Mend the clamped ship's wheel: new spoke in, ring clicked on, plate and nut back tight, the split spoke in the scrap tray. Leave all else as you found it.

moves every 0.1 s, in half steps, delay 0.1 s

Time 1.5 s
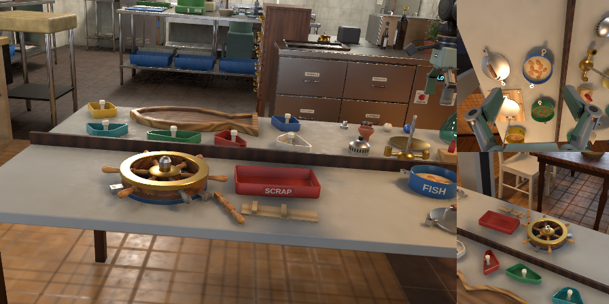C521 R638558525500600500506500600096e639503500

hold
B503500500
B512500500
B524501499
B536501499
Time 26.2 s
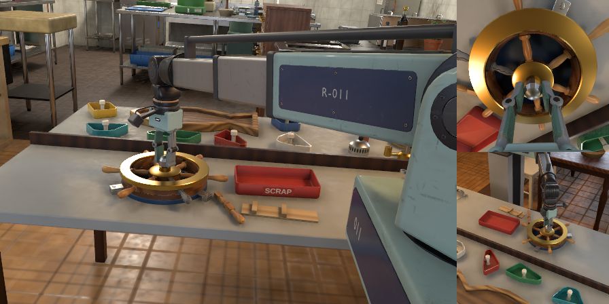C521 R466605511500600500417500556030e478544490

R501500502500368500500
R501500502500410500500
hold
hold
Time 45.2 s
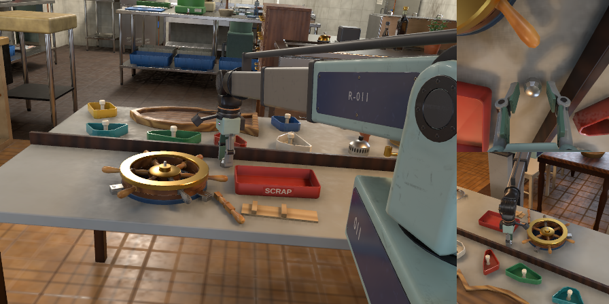C521 R505616549500600499470501595046e512554526

R456398456500532500500
R429418431500552500500
R403448406502572499500
R388474389502586499500
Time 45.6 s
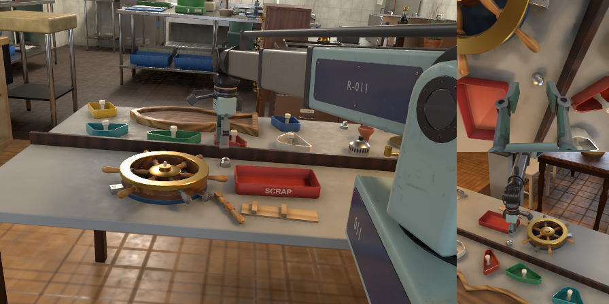C521 R500601544500600500482500598046e508541521

R378490380500594500500
R375498376500598500500
R378508380500594500500
R388518389500588500500
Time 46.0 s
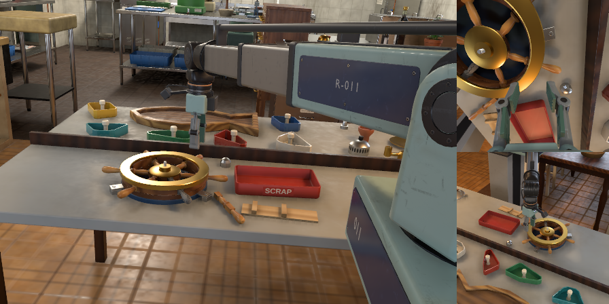C521 R483597527500600500528500596046e493538504

R412536414500568500500
R439552441500548503500
R466558468500528503500
R483556485
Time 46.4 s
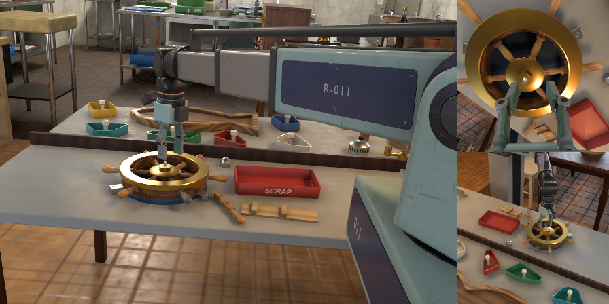C521 R468601513501600501563499578046e480541491

R494538495
hold
hold
hold
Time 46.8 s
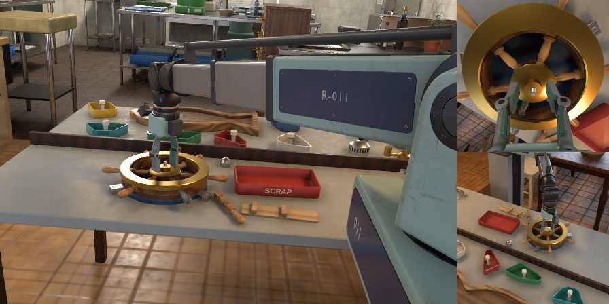C521 R466609511500600500567500574046e479547489

hold
R500500500500500500469
hold
hold
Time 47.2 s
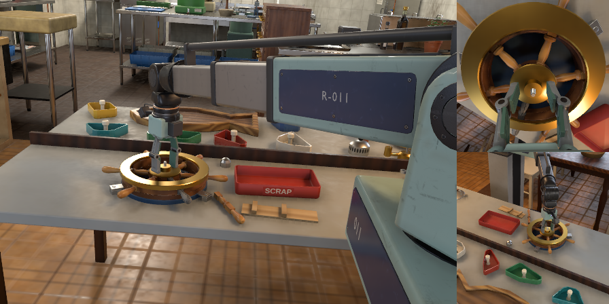C521 R466609511499600500567500574042e479548489

hold
R500496500
R500478500
R500454500
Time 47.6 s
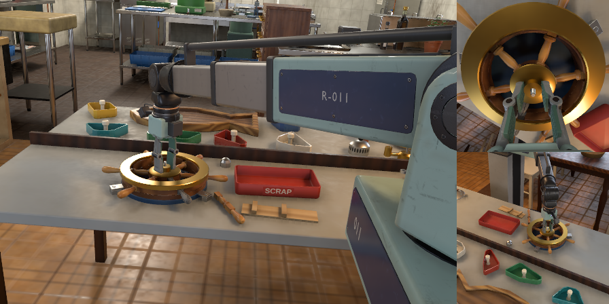C521 R466609511500600500567500574029e479548489

R500432500
R495420504
R473424518500506500500
R446434534499512498500
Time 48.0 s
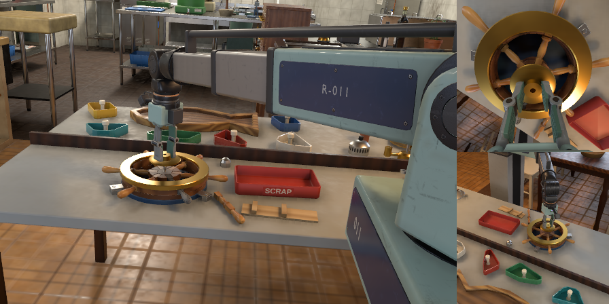C521 R465599511500600500567500574029e479541489

R408454558499522498500
R380472577499528498500
R360486590500534500500
R353496595500536500500
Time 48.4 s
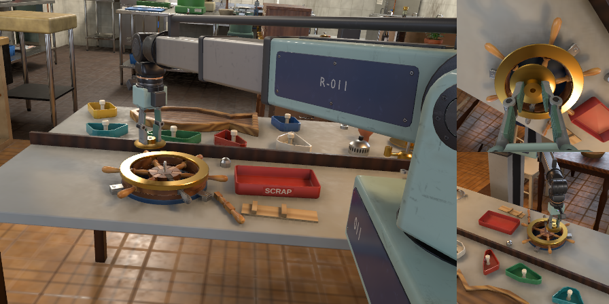C521 R452592519500600500575500566029e468534497

R356512592500534500500
R369534585500532500500
R399566565501524502500
R428594545501518502500
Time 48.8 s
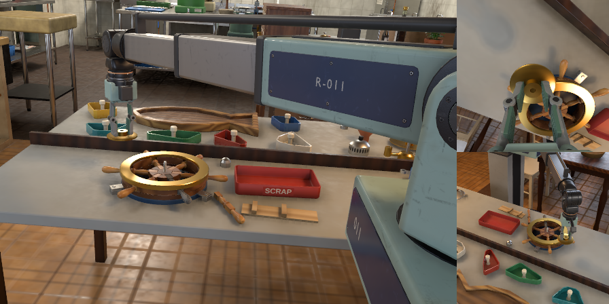C521 R431595533501600499586500552029e447535512

R463600524
R483596511
R495582504
R498568501
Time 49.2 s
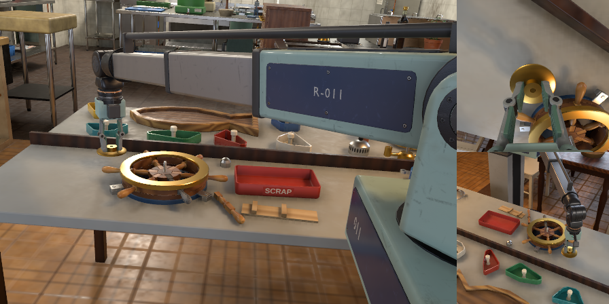C521 R424609537500600500588500547029e439547517

R500556500
R500536500
R502522499500500500517
R500508500
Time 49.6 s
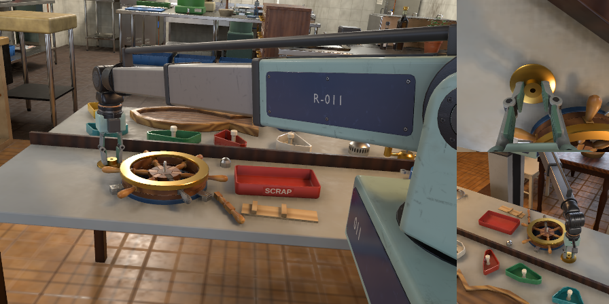C521 R424618537500600500589500547029e439556518

hold
hold
hold
hold
R500474500
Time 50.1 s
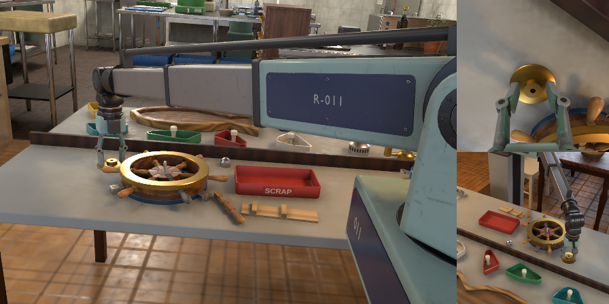C521 R424619537500600500589500547046e439557518

R502444499
R509412498
R522394496500498500500
R551400491500496500500
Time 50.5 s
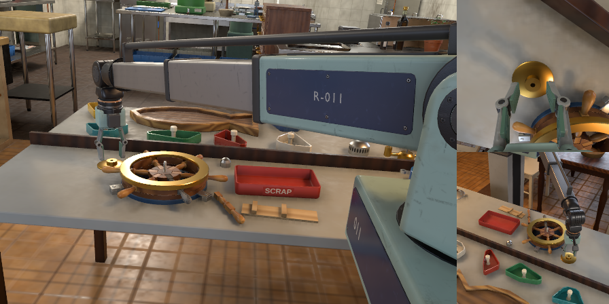C521 R424612537500600500589500547046e439552517

R582416485500492500500
R617446478500490500500
R642470475500488500500
R657488471500488500500
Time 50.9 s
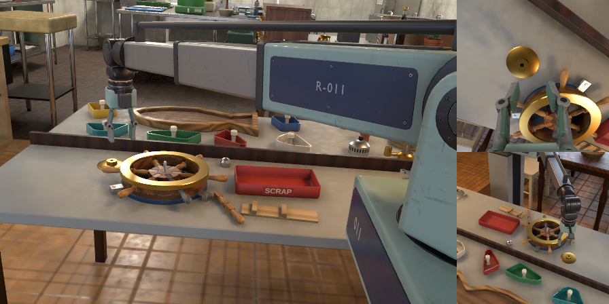C521 R434599536500600500587500549046e449539515

R664496470500486500500
R664498470499486498500
R664502470499486498500
R658508473499488498500
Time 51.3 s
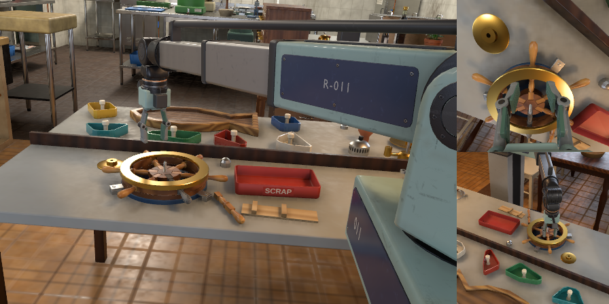C521 R458597531500600500583500555046e471538510

R645520475500488500500
R611536481
R575548486502494499497
R540554492502496499497
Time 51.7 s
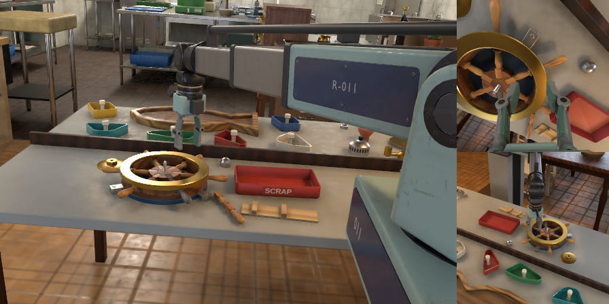C521 R481599527500600500580500560046e491540505

R518550497500498497497
R507536500
hold
R500508500
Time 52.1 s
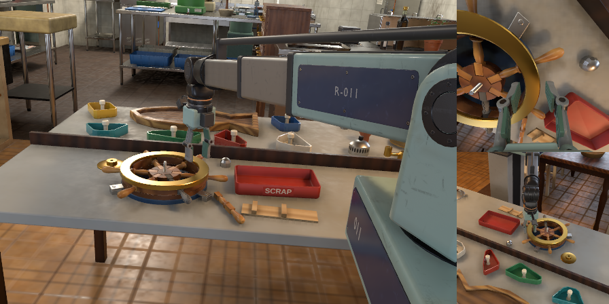C521 R486607526500600500579500562043e495546504

hold
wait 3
R500500500500500500467
hold
hold
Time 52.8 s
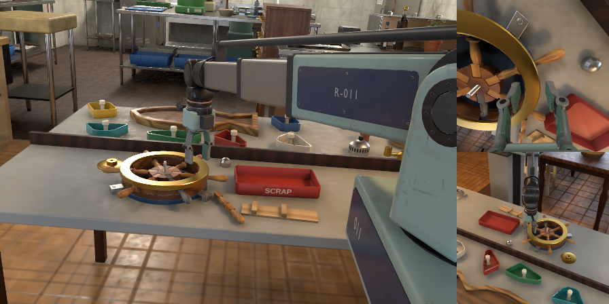C521 R486608526501600500579499561043e495547504

hold
hold
hold
R501496502
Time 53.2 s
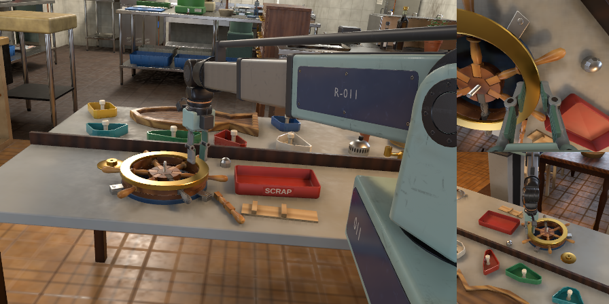C521 R486608526501600500579500561026e495547504

R501488502
R501480502
R501470502
R501458502
R500456500
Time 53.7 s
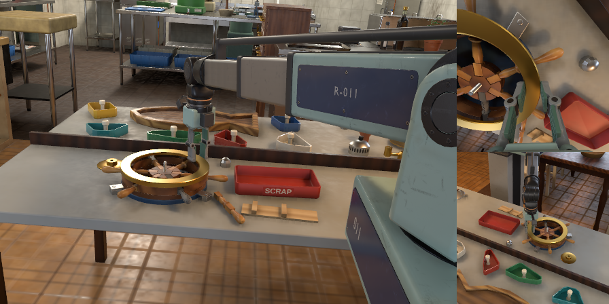C521 R486605526501600500579499561026e495546504

R499462498
hold
R500486497498500504500
R500494500
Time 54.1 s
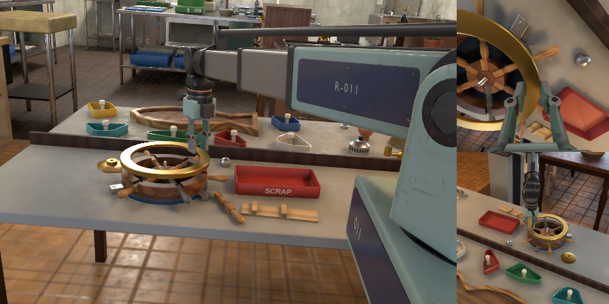C521 R486600526501600500579499561026e495540504

hold
hold
hold
R482484496
R460470493
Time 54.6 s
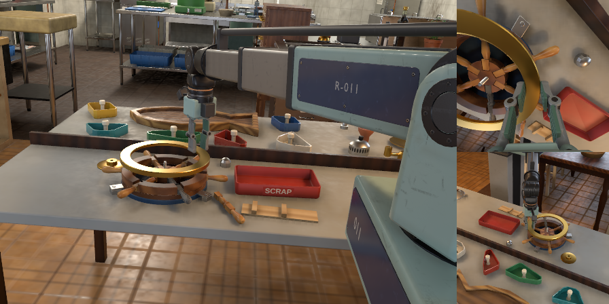C521 R486600526500600500579500561026e496540504

R416464486
R381470480
R351482476
R335492472
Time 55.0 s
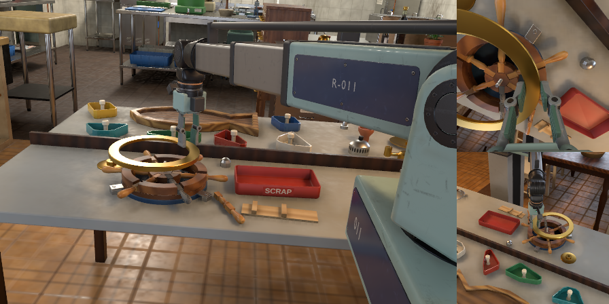C521 R477596525500600500579500561026e488536503

R327496471
R324498471
R323498469
R323500469
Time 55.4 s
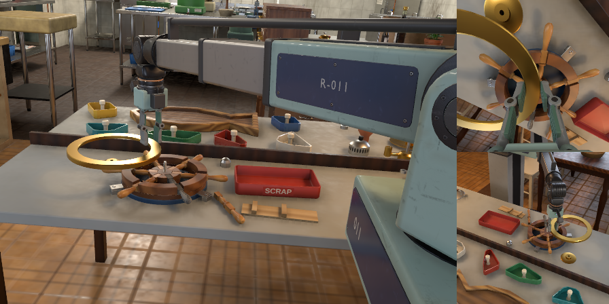C521 R451595521500600500579500561026e465536500

R327508471
R337522471
R366552476
R400580481
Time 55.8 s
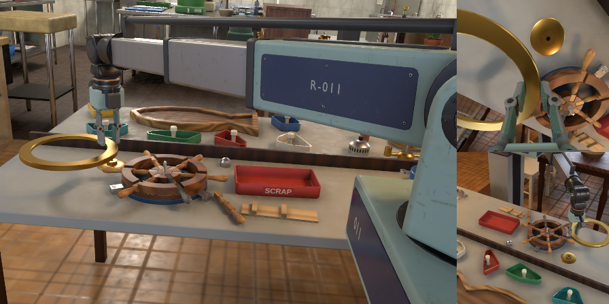C521 R425596517500600500579500561026e441537497

R439600489
R469602496
R488588497
R496568498
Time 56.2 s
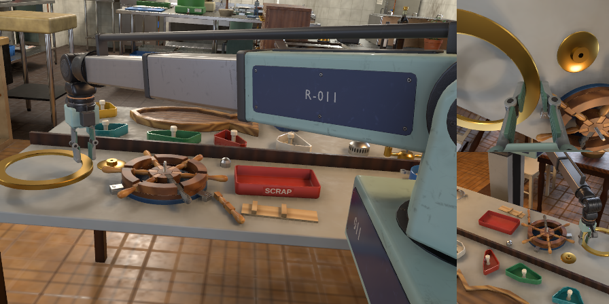C521 R412609514500600500579500561026e429548496

R499542498
R502522499500500500518
hold
hold
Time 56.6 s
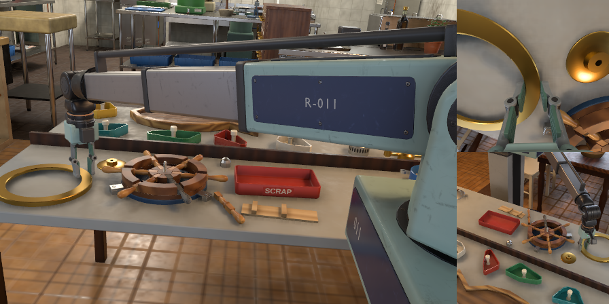C521 R412618514500600500579500561026e428556496

R500502500
hold
hold
R500472500
R503442500
